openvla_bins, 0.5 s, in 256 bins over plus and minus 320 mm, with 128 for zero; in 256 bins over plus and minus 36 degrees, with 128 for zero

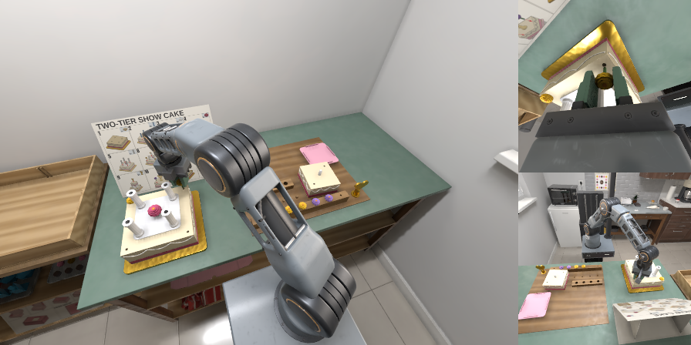R -279 28 705, -1 67 75, 100 6 -5, 27. Base. Camera 682, 0 -66 -75

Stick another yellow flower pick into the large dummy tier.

127 131 132 128 128 126 56 128 128 128
